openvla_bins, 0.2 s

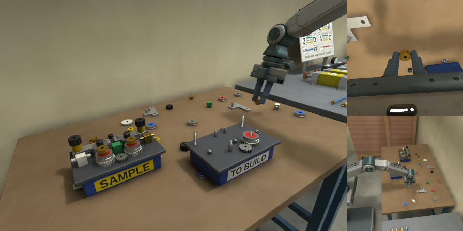R 317 -60 730, -22 93 30, 43 37 -83, 24. Base. Camera 359, -5 -91 -42

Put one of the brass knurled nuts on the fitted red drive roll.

110 135 92 124 71 101 0 128 128 128
